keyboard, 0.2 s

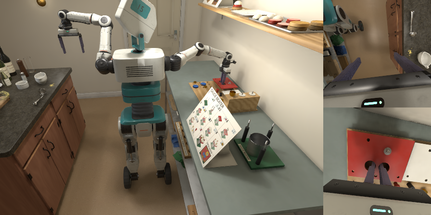R 560 795 1566, -1 100 0, 16 0 -99, 16. L -683 450 1443, 0 100 0, -99 0 -11, 128. Base. Camera 835, 0 56 83, 100 1 0

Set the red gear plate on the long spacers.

R> d3 r24 s30 q2 x15
